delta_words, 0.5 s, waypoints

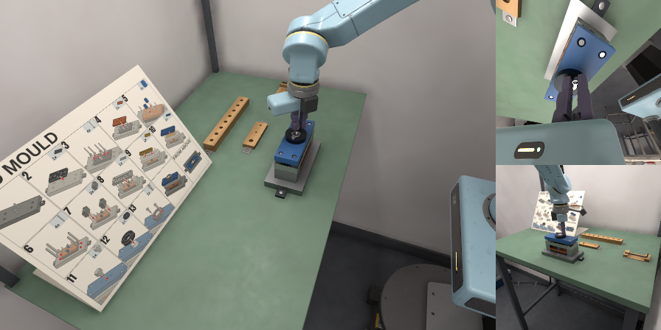R 98 447 570, 0 100 0, 95 0 32, 9. Camera 570, -5 71 70, 100 6 0

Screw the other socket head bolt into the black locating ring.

R left 2 near 5 cw 61 close 2
